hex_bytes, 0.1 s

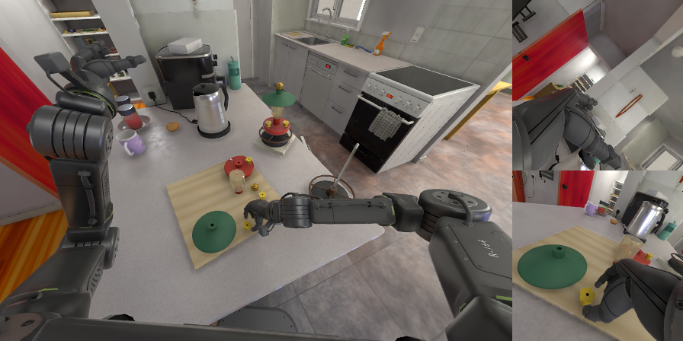R -22 521 249, -32 94 -15, -52 -4 85, 23, tips 13 15 105, 13 63 106, 5 37 62, -8 34 56, -18 33 50. L -266 90 394, 43 -17 89, 90 12 -41, 81, tips 13 10 103, 18 -89 104, 3 -89 105, -11 -90 102, -24 -88 86. Base. Camera 1486, 0 74 67, 100 0 0

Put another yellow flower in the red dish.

80A800836800800800D01800800800800800800800800800800800800800800800800800800800800800000800800800800800800800800800800800800800800800800800800
